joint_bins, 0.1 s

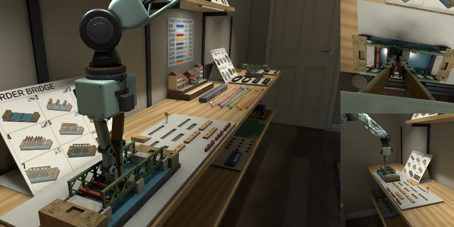R joints -32 59 62 -1 59 33, 885 524 90, 0 -1 -100, -1 -100 1, 9. Torso joints 163. Camera 490 1019 430, 42 -86 -29, -90 -44 0

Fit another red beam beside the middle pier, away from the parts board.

128 128 128 128 128 128 31 128
